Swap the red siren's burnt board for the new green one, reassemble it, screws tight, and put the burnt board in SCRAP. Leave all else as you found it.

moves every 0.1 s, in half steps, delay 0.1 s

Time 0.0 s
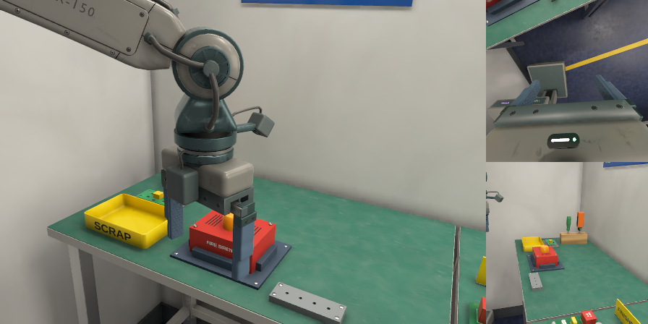C521 R494573355500600500574500433110e412487337

hold
R500496500
R500484500e500484500
R500470500e500468500
R500458500e500458500
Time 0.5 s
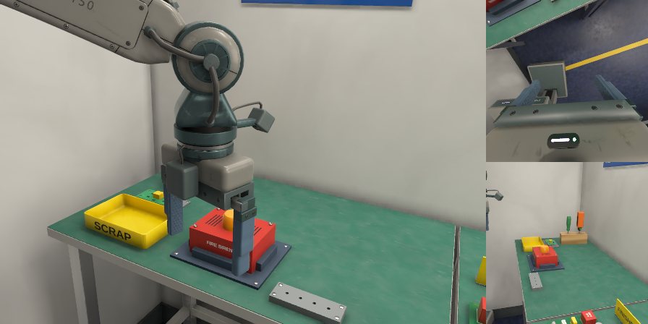C521 R494569355500600500574500433110e412483337

R500450500e498458500
R500448500e498458500
R500454500e500458500
R500460500e500458500
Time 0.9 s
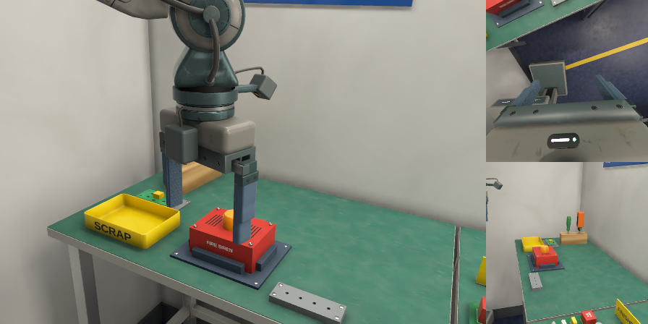C521 R494560355500600500574500433110e411476337

R500460500e500458500
R500460500e500458500
R500458500e500458500
R500460500e500458500
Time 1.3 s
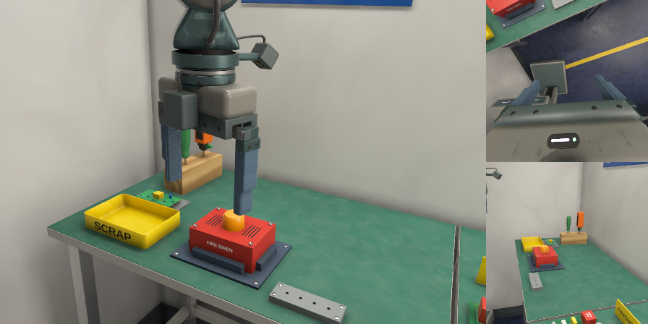C521 R494551355500600500574500433110e411467337

R500460500e500458500
R500468500e502458500
R500480500e504468500
hold
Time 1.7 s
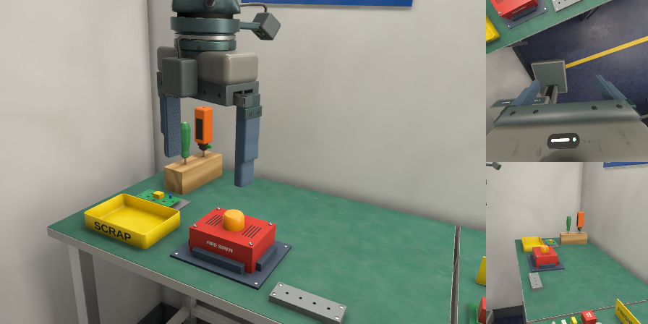C521 R494543355500600500574500433110e411458337

hold
hold
hold
hold
B503500503
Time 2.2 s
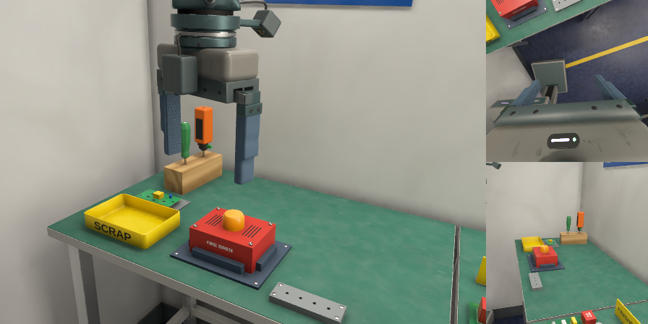C521 R494543355500600500574500433110e412457337

B512500514
B527501531
R502502506 B541502548
R503502508 B552503558
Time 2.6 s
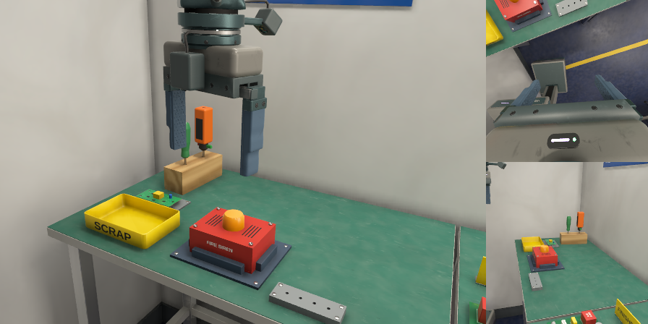C521 R496543363500600500576500435110e415457343

B558503564
B560504565
B557503563
B550503555
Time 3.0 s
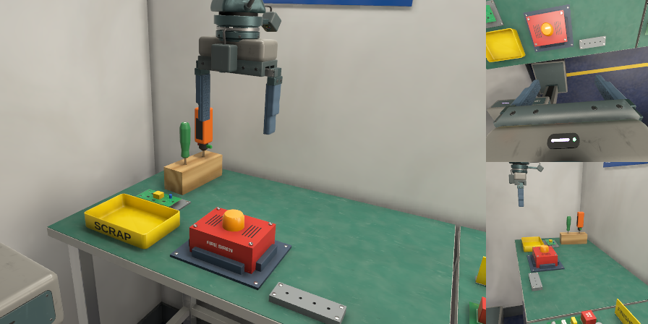C521 R501543404500600500587500451110e425457369

B539502543
B526501529
R498498495 B512501511
hold
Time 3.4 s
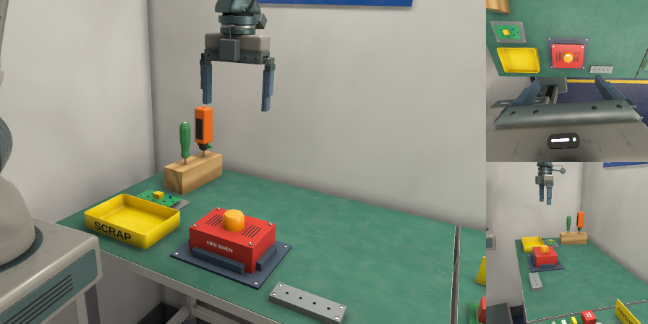C521 R500543435500600499593500463110e430457389

R501498494
hold
hold
hold
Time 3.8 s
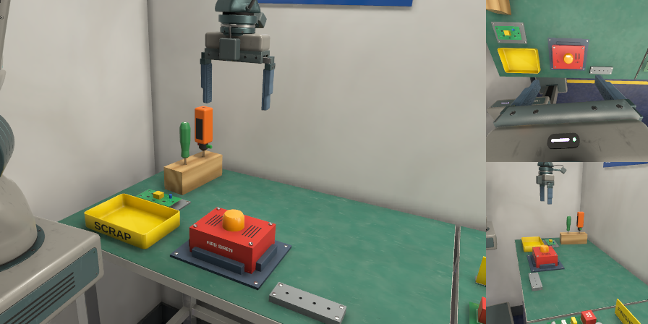C521 R500543435500600500593500463110e430457389

hold
B500500500 E501507
E506528
E511554
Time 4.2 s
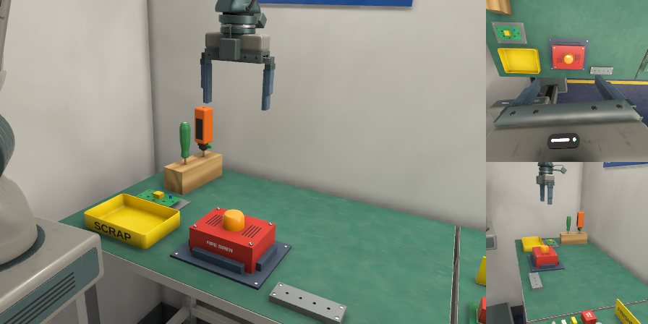C521 R500543435500600500593500463110e430457389

E515570
E513564
hold
hold
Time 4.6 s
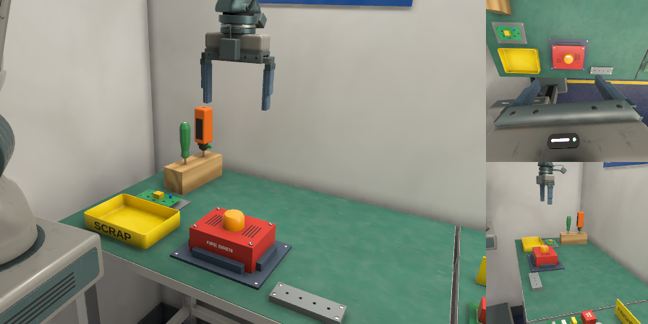C521 R500543435500600500593500463110e430457389

hold
hold
hold
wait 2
R496502516500500500460
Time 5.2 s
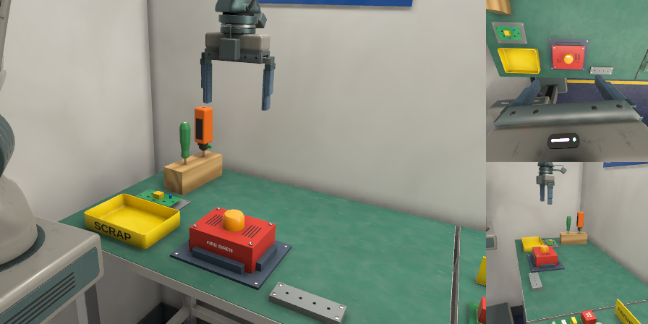C521 R500543435500600500593500463110e430457389

R489504533500502500500
R483506557500504500500
R478506574500506500500
R474508595500506500500
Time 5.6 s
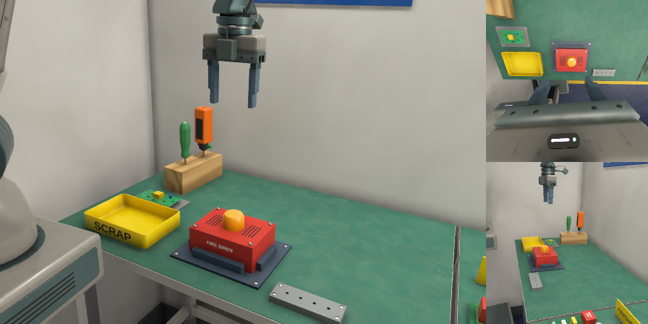C521 R498544441500600500593500462070e431457391

R468512610500506500500
R463512619500508500500
R464512621500508500500
R464512621503508499500
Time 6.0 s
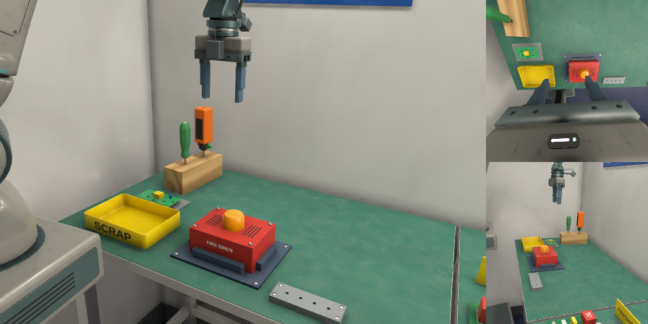C521 R491546464500600499590500457070e436460401

R465512620503508499500
R466510618500506500500
R465512620500506500500
R465514620502508501500
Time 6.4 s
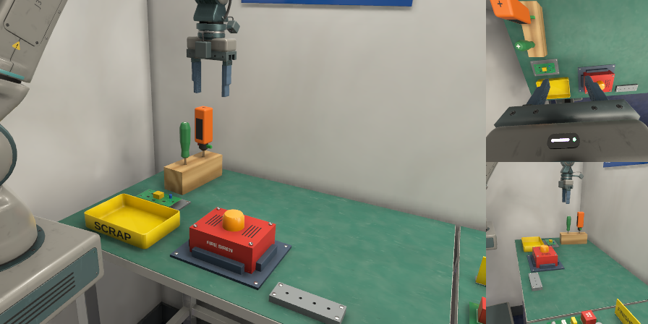C521 R482549493500600499588500452070e442470420

R464512617503508499500
R468510605503506499500
R473510592500506500500
R481512569
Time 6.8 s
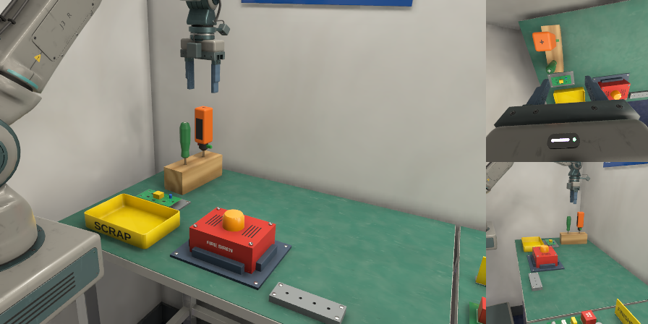C521 R475551514500600500585500448070e443479433

R486514547
R493518526503502499500
R498520512
R500514504
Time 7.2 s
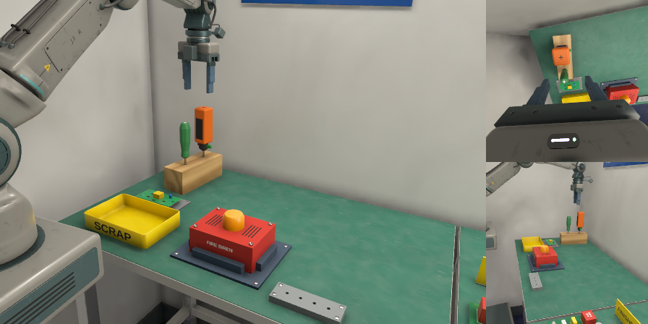C521 R472554526500600500584500446070e443488443

R499504502
hold
hold
hold
R504512509
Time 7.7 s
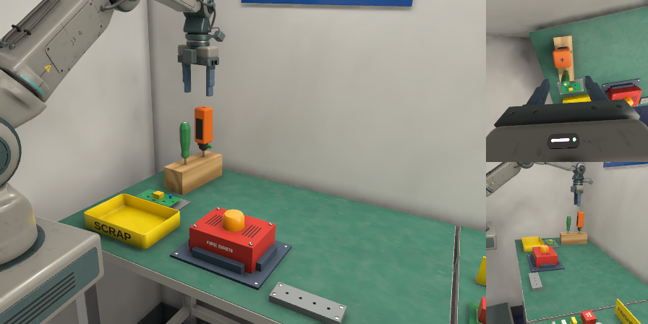C521 R472556526500600500584500445070e443488443

R508528523
R511550533
R514560537500498500500
R510564528
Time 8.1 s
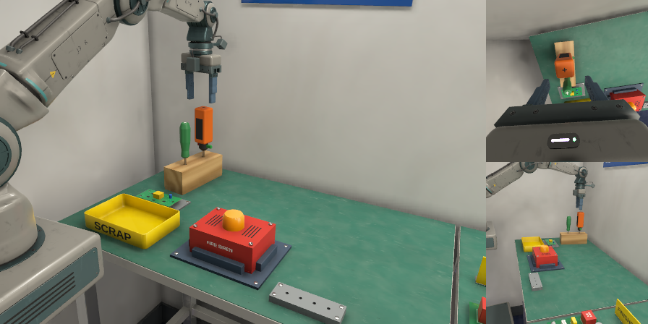C521 R474563532500600500584500446070e444494448

R505566516
R500564504500500500500
R500562500
R500552500
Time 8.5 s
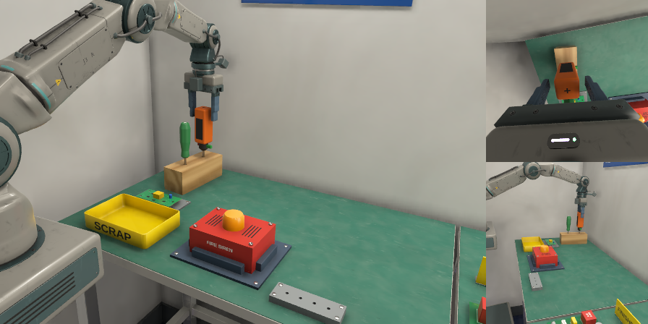C521 R474577535500600500584500446070e446502453

R500540500
R500522500
hold
hold
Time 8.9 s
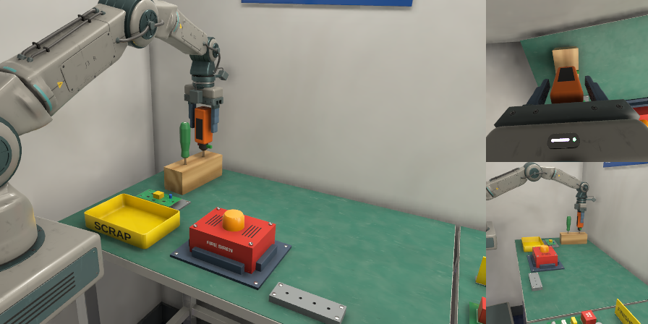C521 R474585535500600500584500446070e446505454

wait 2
R500500500500500500460
R500500500500500500460
R500500500500500500460
R500500500500500500460
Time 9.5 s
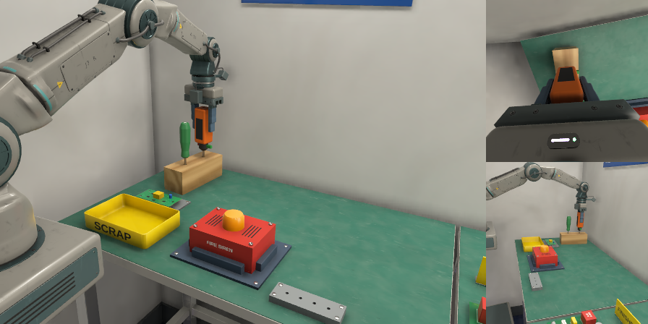C521 R474585535500600500584500446042e446505454

R500496500500500500490
R500478500500500500490
R500452500500500500490
R498426499
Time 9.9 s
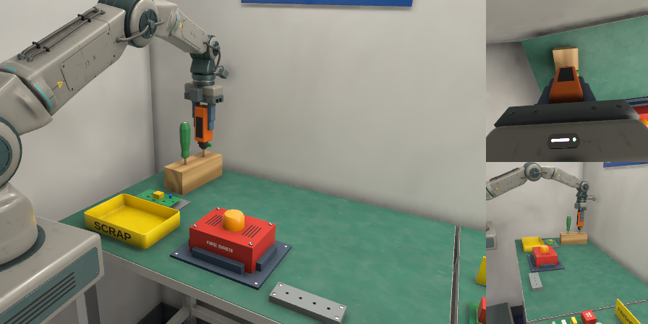C521 R475582535500600500584500446042e446505453

R501412498
R511416492
R524430481
R550454463
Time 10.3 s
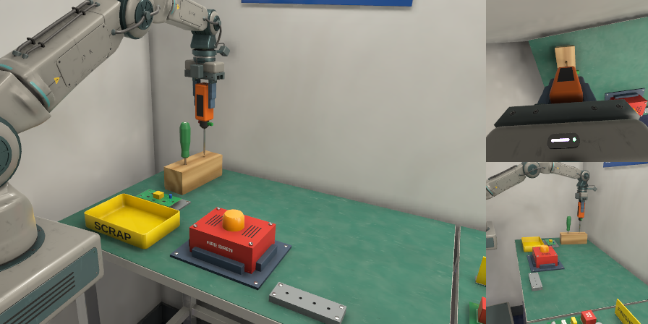C521 R476565534500600500584500446042e445501452

R567474443e536472458
R563488421
R547492405500498500500
R525494395
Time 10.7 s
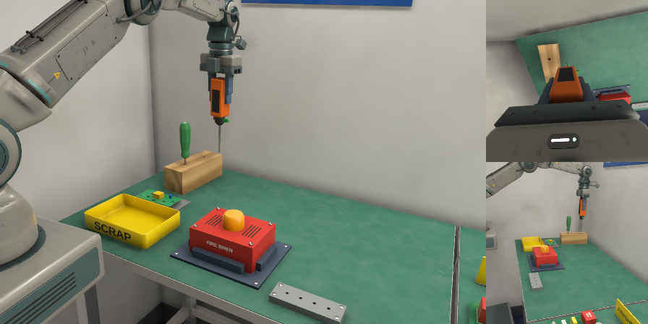C521 R489560520500600500584500446042e451494443

R511498392500498500500
R502500392500498500500
R500498391498496499500
R498498390
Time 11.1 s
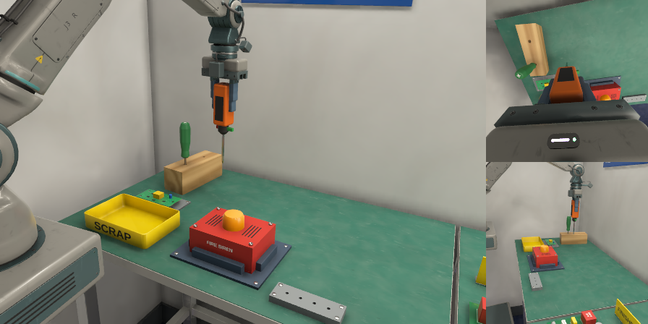C521 R491560497500600501585500448042e450478425

R498500390499498502500
R500500391499496502500
R499498393
R498498394500498500500
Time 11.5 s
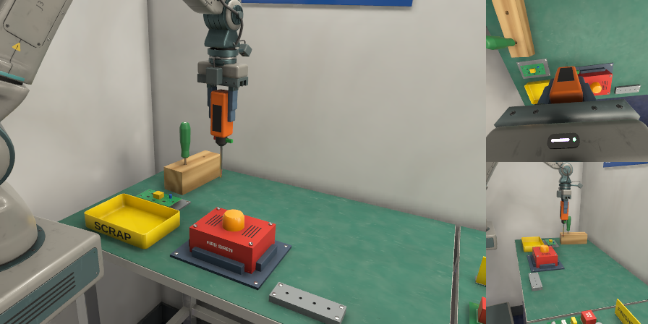C521 R492561474500600500587500450042e444467410

R498500399500498500500
R500502416
R498506440498498499500
R500512466
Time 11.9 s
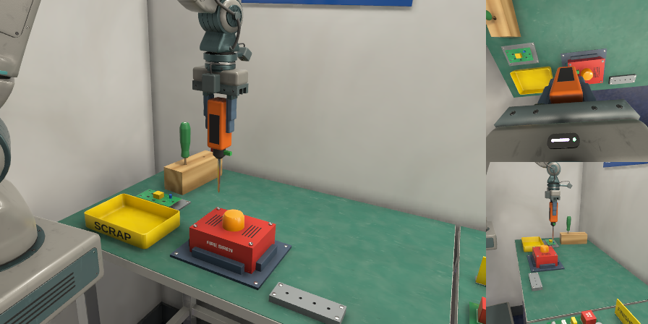C521 R491561454500600501587500451042e438461399

R501516485
R500512496
hold
hold
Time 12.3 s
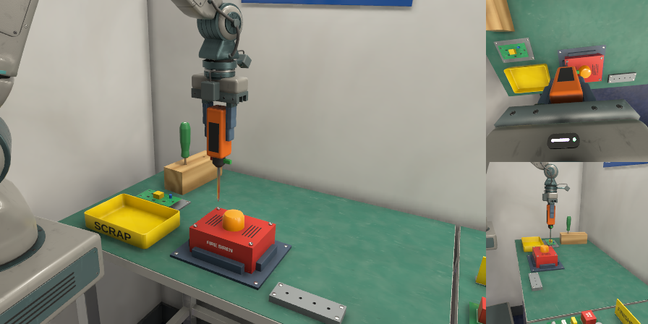C521 R492564451500600500588500452042e437460398

hold
hold
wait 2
R501508498
R502518496
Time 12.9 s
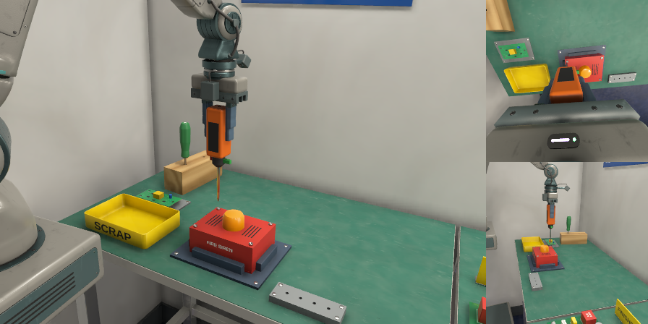C521 R491564451501600500588499452042e437460398

R501520498
R501516498
R500514500
R498512499
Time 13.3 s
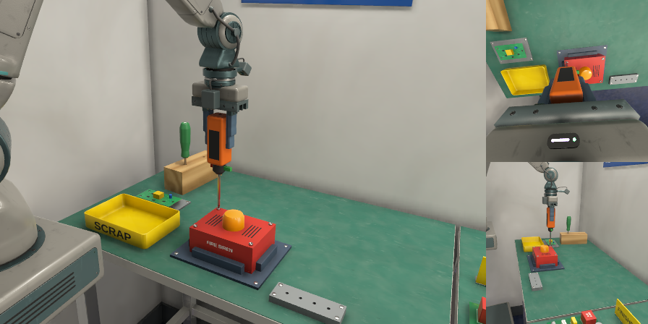C521 R492569450500600500588500452042e439461399

R500508500
hold
R500510500
hold
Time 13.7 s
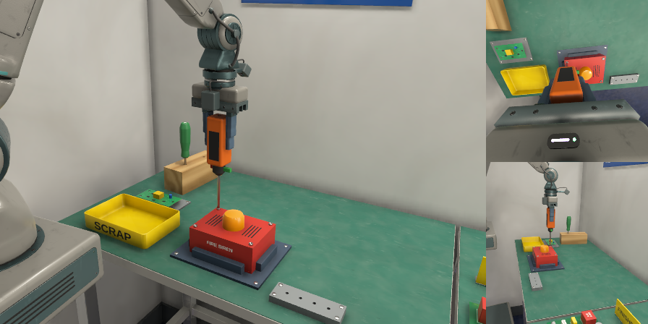C521 R492569450500600500588500452042e439461399

hold
R500510500
hold
R500512500
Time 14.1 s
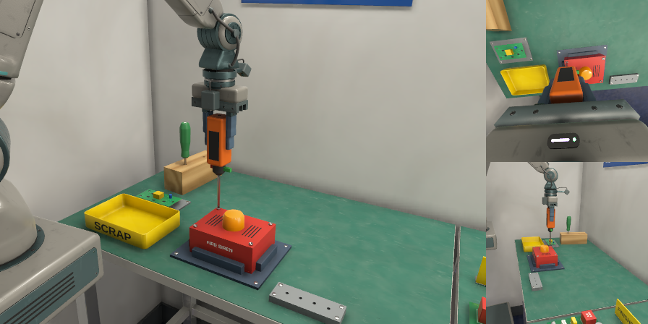C521 R492569450500600500588500452042e439461399

R500514500
hold
hold
hold
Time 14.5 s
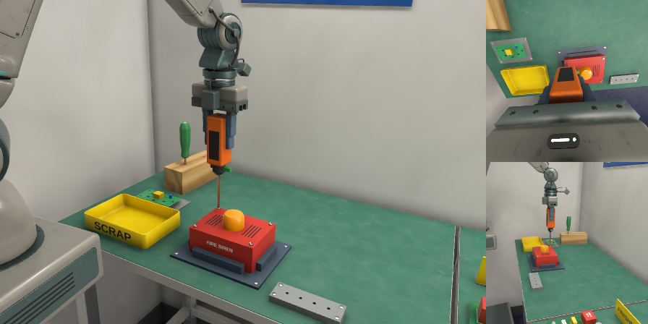C521 R492569450500600500588499452042e439461399

hold
hold
hold
hold
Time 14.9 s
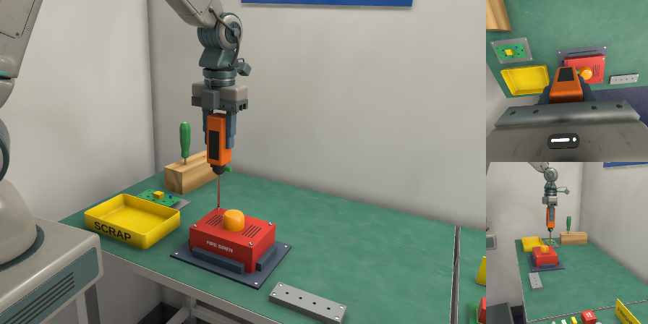C521 R492569450500600500588499452042e439461399

hold
hold
hold
hold
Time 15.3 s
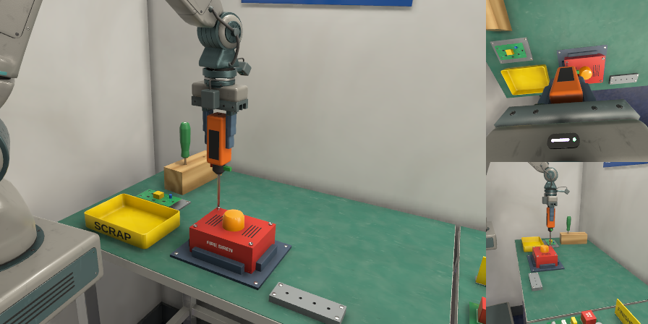C521 R492568450500600500588500452042e439461399

hold
hold
hold
hold
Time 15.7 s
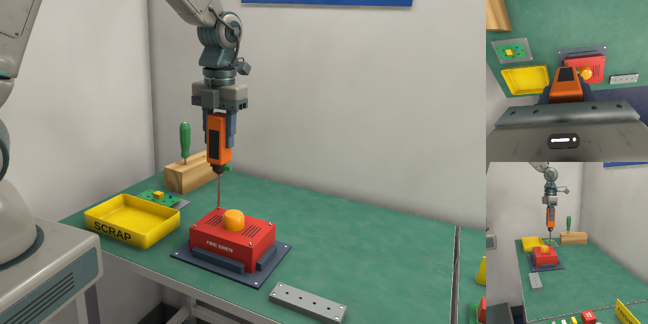C521 R492568450500600500588500452042e439461399

hold
hold
hold
hold
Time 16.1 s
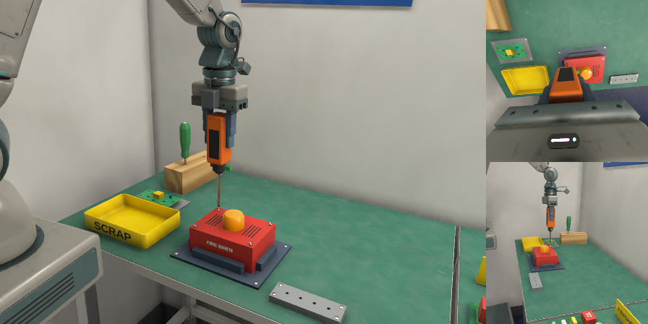C521 R492568450501600500588499452042e439461399

hold
R500512500
R500506500
R500500500
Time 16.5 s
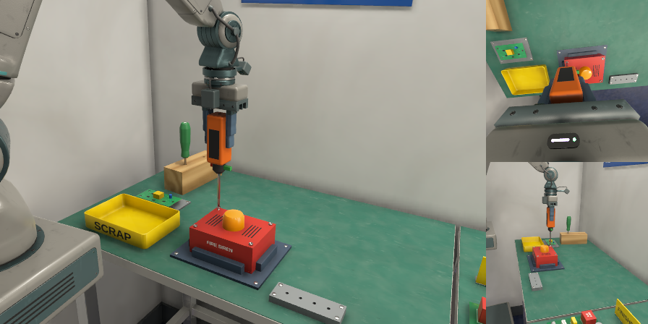C521 R492568450500600500588500452042e439461399

R498496499
R497492496
R494488490
R487478477
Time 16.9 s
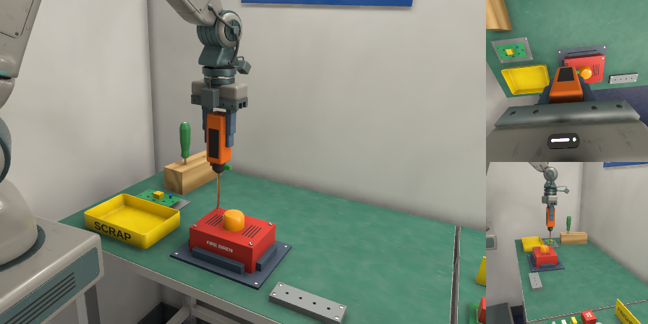C521 R491567450500600500588499452042e438461398

R479470464
R470470443
R462480427
R464490433
